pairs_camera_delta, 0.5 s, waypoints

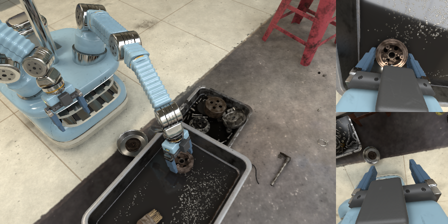R -325 21 900, 23 75 62, -66 59 -47, 94. L 49 173 955, 21 73 65, -59 63 -51, 88. Camera 1090, -1 -63 -77

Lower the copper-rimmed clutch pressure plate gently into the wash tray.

R: position x=+0 y=+0 z=+0 rotation rx=-0.7 ry=+0.5 rz=-0.1 | L: position x=-1 y=-2 z=-3 grip=+6
